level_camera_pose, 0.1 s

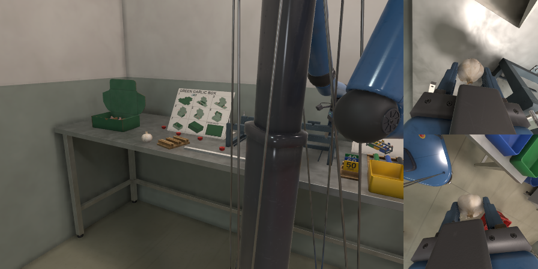R 620 269 601, 19 98 8, 95 -21 25, 51. L 666 372 1336, -10 99 3, -25 0 -97, 53. Base. Camera 435, 0 27 96, 100 -1 0
R655567400519598508595479525051 L667593584490599503475500403053 B500500500

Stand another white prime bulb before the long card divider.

R655567400519598508595479525048 L667581583490599504471501404051
